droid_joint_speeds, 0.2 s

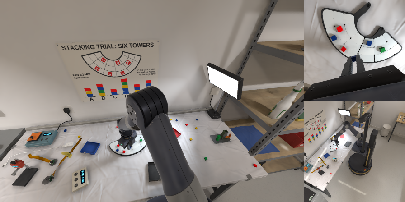R joints -30 47 89 0 43 -19, 458 227 57, 0 0 -100, 75 -66 0, 14. Torso joints 470. Base. Head -8 38. Camera 27 142 758, 78 -11 -62, -14 -99 0

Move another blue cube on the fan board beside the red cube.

[-0.04, -0.02, 0.00, 0.05, 0.00, -0.71, 1.00, 0.000, 0.000, 0.000, 0.00, 0.00, 0.00]
